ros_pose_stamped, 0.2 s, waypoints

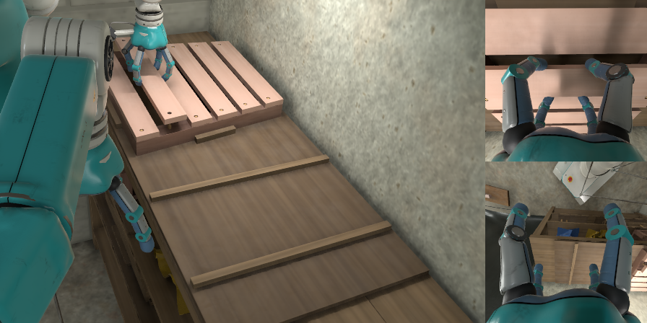R 289 12 1061, 0 0 -100, 0 100 0, 126, tips 0 -73 123, 72 0 123, 0 72 123, -72 0 123. L 73 664 888, -2 0 -100, -100 7 2, 70, tips 0 45 123, 44 0 123, 0 -39 123, -39 0 123. Base. Camera 543 -377 1508, -17 78 -60, 96 28 9
right_pose: {position: {x: 0.2894, y: 0.0122, z: 1.0606}, orientation: {x: 0.000, y: -1.000, z: 0.000, w: 0.001}}
right_gripper: {position: 0.1261}
right_thumb: {thumb_x: 0.0000, thumb_y: -0.0726, thumb_z: 0.1232}
right_index: {index_x: 0.0724, index_y: 0.0000, index_z: 0.1233}
right_middle: {middle_x: 0.0000, middle_y: 0.0724, middle_z: 0.1233}
right_ring: {ring_x: -0.0724, ring_y: 0.0000, ring_z: 0.1233}
left_pose: {position: {x: 0.0726, y: 0.6636, z: 0.8881}, orientation: {x: 0.681, y: -0.732, z: -0.007, w: 0.008}}
left_gripper: {position: 0.0704}
left_thumb: {thumb_x: 0.0000, thumb_y: 0.0448, thumb_z: 0.1229}
left_index: {index_x: 0.0441, index_y: 0.0000, index_z: 0.1229}
left_middle: {middle_x: 0.0000, middle_y: -0.0390, middle_z: 0.1228}
left_ring: {ring_x: -0.0386, ring_y: 0.0000, ring_z: 0.1228}
base: {forward: 0.0000, left: 0.0000, turn_left: 0.000}

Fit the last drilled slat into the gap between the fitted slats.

right_pose: {position: {x: 0.2895, y: 0.0122, z: 1.0605}, orientation: {x: 0.000, y: -1.000, z: 0.000, w: 0.001}}
left_pose: {position: {x: 0.0731, y: 0.6637, z: 0.8765}, orientation: {x: 0.680, y: -0.733, z: -0.007, w: 0.008}}
left_gripper: {position: 0.0558}
left_thumb: {thumb_x: 0.0000, thumb_y: 0.0232, thumb_z: 0.1183}
left_index: {index_x: 0.0092, index_y: 0.0010, index_z: 0.1119}
left_middle: {middle_x: 0.0050, middle_y: -0.0070, middle_z: 0.1108}
left_ring: {ring_x: -0.0066, ring_y: 0.0010, ring_z: 0.1118}
base: {forward: 0.0000, left: 0.0001, turn_left: 0.000}
